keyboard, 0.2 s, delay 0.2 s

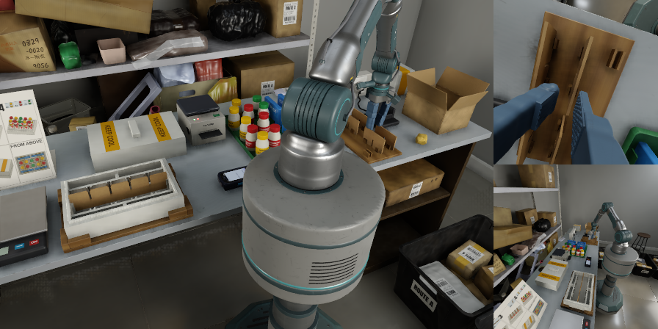R 478 697 1240, 0 100 0, -91 0 -41, 23. Base. Camera 790, 1 58 81, 100 -1 0

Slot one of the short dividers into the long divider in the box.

> d1 f14
